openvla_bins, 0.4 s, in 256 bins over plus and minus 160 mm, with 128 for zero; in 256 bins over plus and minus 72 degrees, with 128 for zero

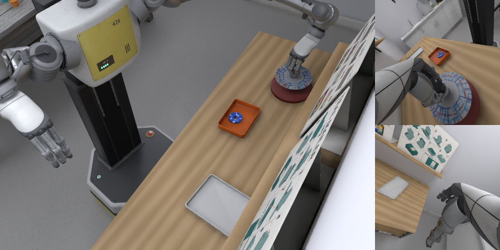R -330 41 879, 7 62 79, 73 51 -46, 104, tips 9 -10 133, 25 112 135, 7 113 135, -11 113 131. L 444 -238 1499, 6 62 78, 75 -55 37, 29, tips 15 -29 134, 25 -73 136, 6 -74 136, -11 -67 132. Base. Camera 1187, -7 -62 -78

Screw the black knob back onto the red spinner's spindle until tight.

128 128 128 128 128 128 255 128 128 128 128 128 128 128 128 128 128 128 128 127 128 128 124 87 76 81 127 132 128 128 125 128 128 125 128 128 125 128 128 128 128
